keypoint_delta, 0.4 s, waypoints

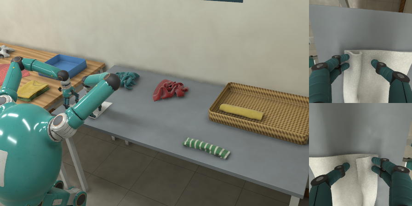R -484 1131 1608, 1 100 4, -50 4 -86, 51, tips 0 -34 145, 12 34 146, -12 34 146. L -656 1132 1709, 2 100 4, 50 -5 87, 51, tips 0 34 145, 12 -34 146, -12 -34 146. Base. Camera 1153, -5 56 82, 100 10 0

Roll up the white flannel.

R498504497496499494506499510t500507500i500495501m500494500 L498502497497500497505501511t500496500i500505501m500506500 B500500500
